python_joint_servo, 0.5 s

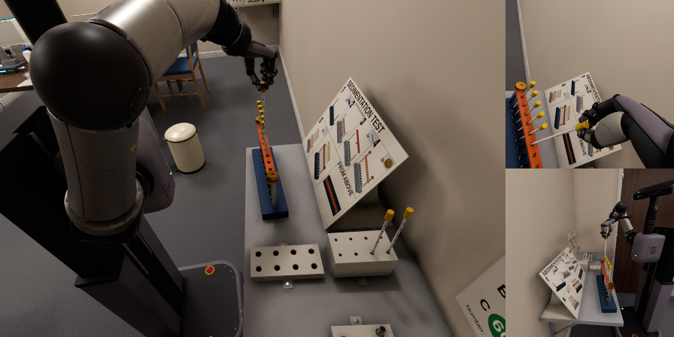R joints 156 19 70 106 -64 -61 60, 388 102 1180, 6 1 -100, 92 39 6, 3, tips 11 30 104, 21 47 105, 5 45 106, -9 36 47. Torso joints 737. Base. Camera 310 -466 1437, 4 74 -67, 99 -14 -9
arm.servo_j([2.722, 0.328, 1.230, 1.850, -1.112, -1.056, 1.041])
arm.gripper.move(0.003)
arm.move_thumb(0.011, 0.030, 0.104)
arm.move_index(0.021, 0.047, 0.105)
arm.move_middle(0.005, 0.045, 0.106)
arm.move_ring(-0.009, 0.036, 0.047)
torso.move(0.737)
base.move(0.000, 0.000, 0.000)

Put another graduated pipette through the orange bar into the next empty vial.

arm.servo_j([2.721, 0.329, 1.220, 1.869, -1.123, -1.041, 1.055])
arm.gripper.move(0.000)
arm.move_thumb(0.013, 0.041, 0.101)
arm.move_index(0.019, 0.039, 0.102)
arm.move_middle(0.005, 0.041, 0.104)
